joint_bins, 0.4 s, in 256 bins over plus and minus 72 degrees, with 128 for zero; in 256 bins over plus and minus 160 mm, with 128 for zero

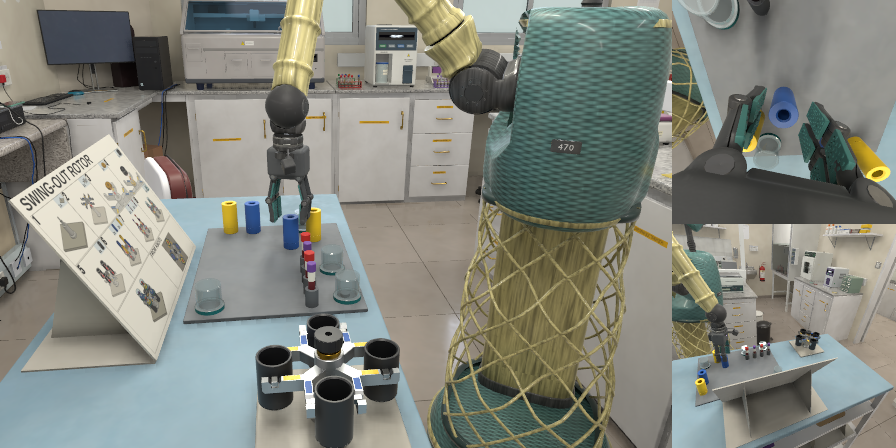R joints 160 34 -24 126 -47 -28 -7, 494 -527 91, 0 0 -100, 24 -97 0, 53. Torso joints 680. Camera 1387 5 475, -84 -40 -37, -43 90 1

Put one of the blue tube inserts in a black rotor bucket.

128 128 128 128 128 128 128 23 128
